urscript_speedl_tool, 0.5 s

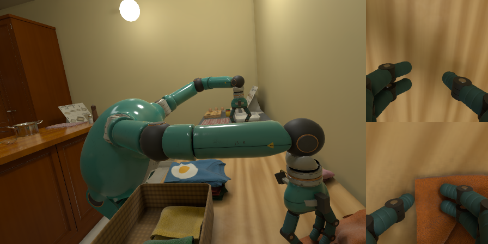R 224 357 363, 7 100 2, 96 -8 25, 32, tips 0 -25 145, 12 24 147, -12 24 147. L 304 257 1125, -1 100 0, 97 1 -24, 37, tips 0 28 145, 12 -26 146, -12 -26 146. Base. Camera 1156, -2 18 98, 99 12 0

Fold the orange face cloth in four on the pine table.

speedl(in_tool([0.000, 0.000, 0.007, 0.00, 0.00, 0.00]), a=5) # right
rq_move(210) # right
set_thumb([0.000, 0.010, 0.001]) # right
set_index([0.000, -0.010, 0.000]) # right
set_middle([0.000, -0.010, 0.000]) # right
speedl(in_tool([0.000, 0.000, 0.000, 0.00, 0.00, 0.00]), a=5) # left
rq_move(180) # left
set_thumb([0.000, 0.000, 0.000]) # left
set_index([0.000, 0.000, 0.000]) # left
set_middle([0.000, 0.000, 0.000]) # left
set_base([0.000, 0.000, 0.000])
